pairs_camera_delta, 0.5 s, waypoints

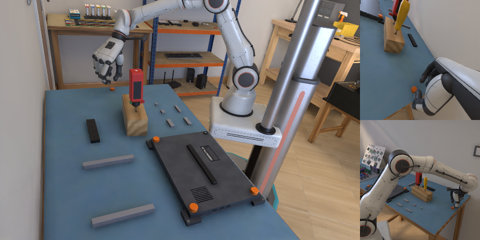R -315 -173 1173, -13 85 52, -42 43 -80, 13, tips 25 42 155, 24 91 157, 9 62 105, -14 57 94, -31 55 85. Base. Camera 1345, 13 -84 -52

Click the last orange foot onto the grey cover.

position x=-5 y=+32 z=+19 grip=+1 thumb thumb_x=+0 thumb_y=+0 thumb_z=+1 index index_x=+0 index_y=+0 index_z=+0 middle middle_x=+0 middle_y=+0 middle_z=+0 ring ring_x=+0 ring_y=+0 ring_z=+0 little little_x=+0 little_y=+0 little_z=+0 | base forward=+0 left=+0 turn_left=+0.0
